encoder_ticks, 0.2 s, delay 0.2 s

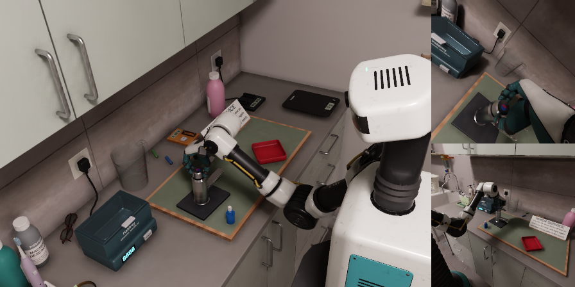R joints 31 15 96 13 -90 5, 568 -327 151, 1 0 -100, 100 -8 1, 31, tips 15 22 124, 24 69 125, 6 68 125, -10 40 64, -21 39 57. Torso joints 448. Base. Camera -9 564 1022, 40 -71 -59, -89 -45 -7
2402,2224,3145,2191,1028,2110,31,15,22,124,24,69,125,6,68,125,-10,40,64,-21,39,57,448,0,0,2048

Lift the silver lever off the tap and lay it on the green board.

2419,2224,3158,2191,1000,2112,16,20,63,106,21,46,117,5,49,116,-10,40,59,-21,39,54,448,0,0,2048
